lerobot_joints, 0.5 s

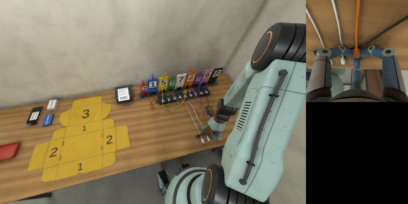R joints 39 36 129 -4 16 83, 214 -235 780, -17 0 -98, -45 -89 8, 17, tips 0 -17 131, 13 8 131, -15 8 131. Torso joints 270. Base. Camera 43 193 1509, 56 -14 -81, -24 -97 0
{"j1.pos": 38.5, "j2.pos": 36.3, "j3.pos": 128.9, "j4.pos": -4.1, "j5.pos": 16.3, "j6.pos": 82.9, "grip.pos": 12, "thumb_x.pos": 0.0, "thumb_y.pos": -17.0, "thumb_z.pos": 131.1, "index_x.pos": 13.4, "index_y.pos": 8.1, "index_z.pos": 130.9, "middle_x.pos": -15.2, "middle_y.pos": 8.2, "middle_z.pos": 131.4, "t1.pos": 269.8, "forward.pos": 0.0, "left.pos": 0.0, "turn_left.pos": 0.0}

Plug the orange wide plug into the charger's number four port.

{"j1.pos": 38.3, "j2.pos": 36.5, "j3.pos": 128.8, "j4.pos": -5.7, "j5.pos": 16.1, "j6.pos": 84.6, "grip.pos": 0, "thumb_x.pos": 0.0, "thumb_y.pos": -14.6, "thumb_z.pos": 130.5, "index_x.pos": 9.4, "index_y.pos": 5.5, "index_z.pos": 129.2, "middle_x.pos": -10.8, "middle_y.pos": 6.1, "middle_z.pos": 129.3, "t1.pos": 269.7, "forward.pos": 0.1, "left.pos": 0.2, "turn_left.pos": 0.0}
